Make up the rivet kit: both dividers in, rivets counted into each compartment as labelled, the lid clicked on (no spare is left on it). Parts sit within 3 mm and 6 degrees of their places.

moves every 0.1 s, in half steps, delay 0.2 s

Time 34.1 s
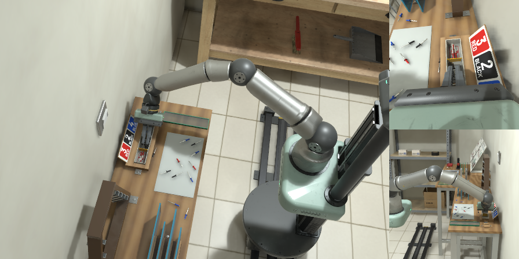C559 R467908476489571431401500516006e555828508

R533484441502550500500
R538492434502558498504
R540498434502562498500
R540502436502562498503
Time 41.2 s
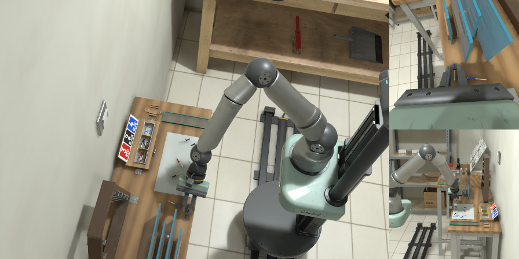C559 R510910404483574435403500526014e565800485

R500522498500508500500
R500520500
R500514500
R500508500
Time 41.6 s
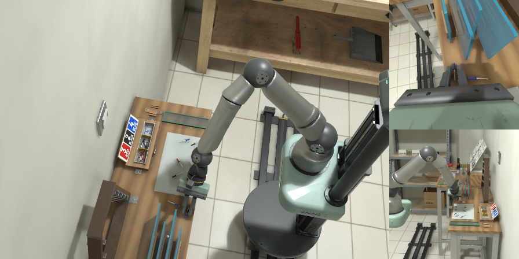C559 R510913404481574436404500529014e563802487

hold
hold
R500500500502500500486
hold
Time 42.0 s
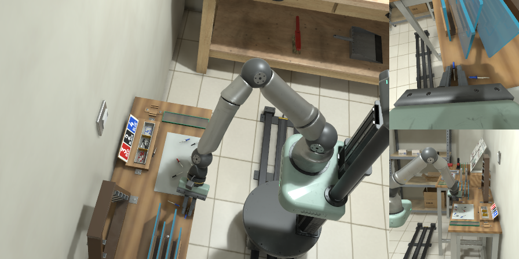C559 R510914404481574436404500529014e562804488

hold
hold
R500500500
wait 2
R493478517
R483456536498500500500
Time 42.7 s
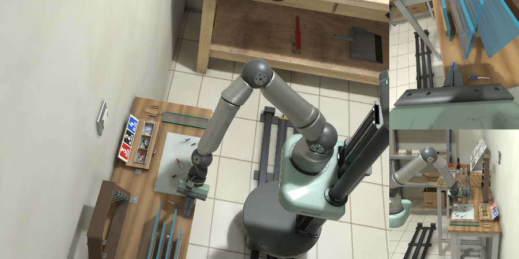C559 R510914404481575437404500529001e562803487

R470454563498498502500
R458466584498494500500
R453478599498494500500
R453486601498496500500
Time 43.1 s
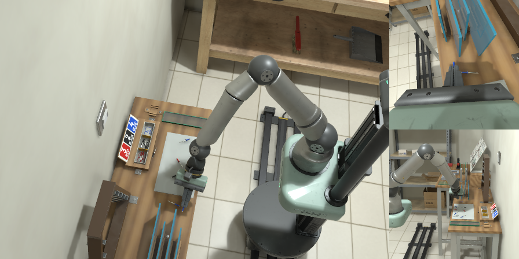C559 R506907412480574436404500529001e567798488

R451492603498496500500
R451494601500494500500
R451498603500494500500
R451500601498496500500
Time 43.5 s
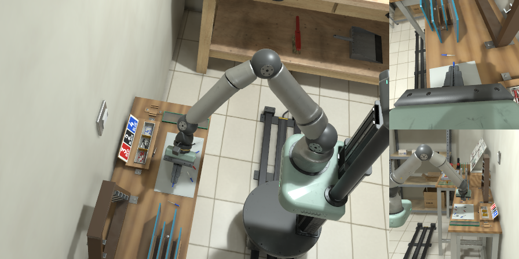C559 R496903434483573434403500525001e569799495

R451500601498496500500
R451500601498496502500
R451502603498496502500e478546526
R451502603498496500500e474552522
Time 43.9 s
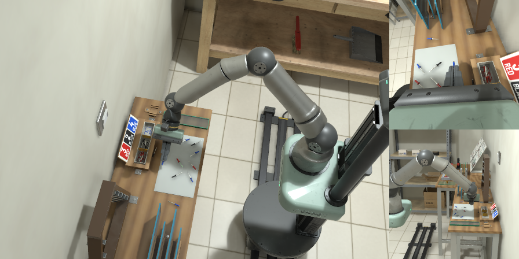C559 R485903457486573433402500521001e566806503

R453504597500494500500e472562527
R454508595500496500500e472570527
R465512576498498500500e476564520
R475516553
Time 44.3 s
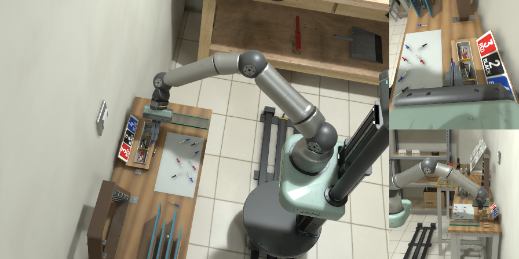C559 R475903480488572432401500517001e561818509

R486510525500498502500
R495504507
hold
hold
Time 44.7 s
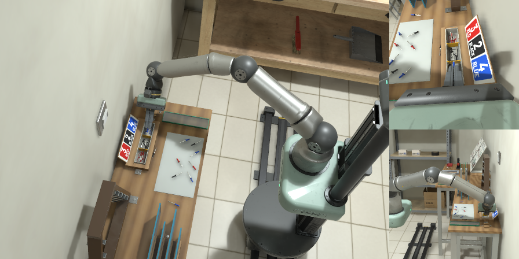C559 R469906492489571431401500515001e556830512

R500516498
R500532496
R500532498
R500520500500500500510
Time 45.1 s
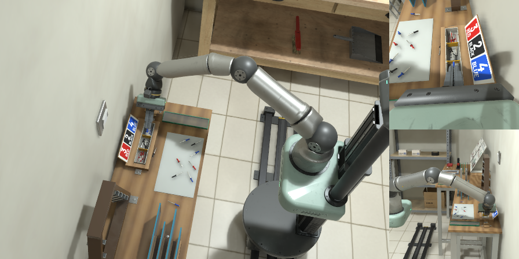C559 R469907492489571431401500515001e556830512

R500508500500500500507
hold
hold
hold
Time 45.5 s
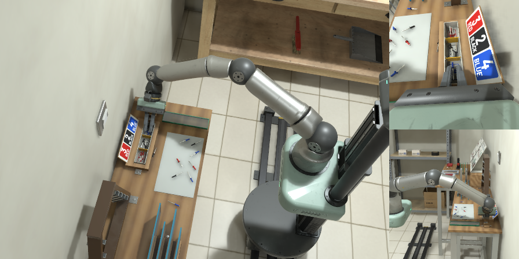C559 R469912492489571431401500515009e555833513

hold
hold
hold
hold
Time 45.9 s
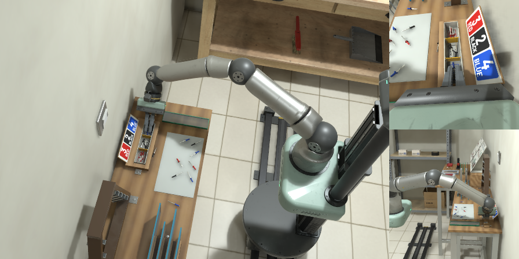C559 R469912491489571431401500515006e555833513

hold
R500476500
R506454497500502500503
R529456483502514500500
R555472469502528500500
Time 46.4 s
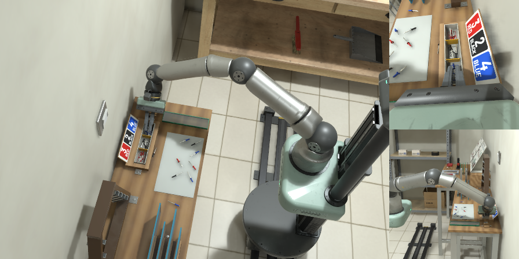C559 R469909491489571431401500515006e556832512

R579484459504536500500
R588492454504540498504
R596498447504544496500
R602502447504546496503
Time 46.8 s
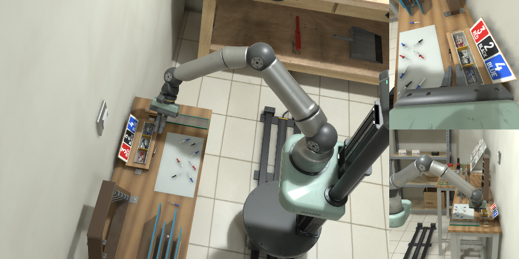C559 R482903484474573436407499537012e568811512

R604508446504546496500
R602514449504544496500e574454501
R585526458504536496500
R562536470502526496500
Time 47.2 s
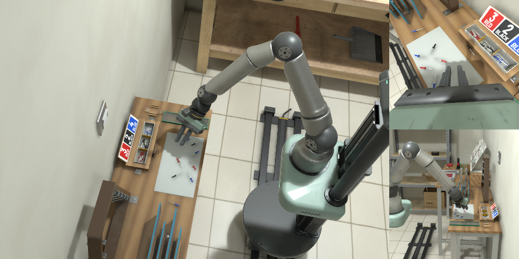C559 R503903472456575451426500567015e587793509

R533526487500514498500
R512508495
hold
hold
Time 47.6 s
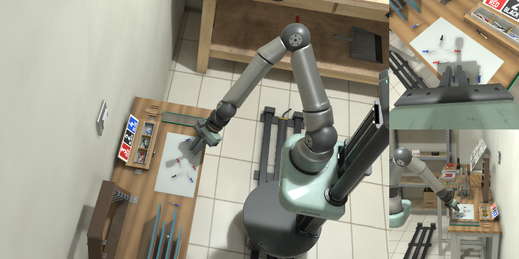C559 R515909467449577460438500579015e597798524

R502512502
R502522500500502500500
R500522500
R500514500e498530524
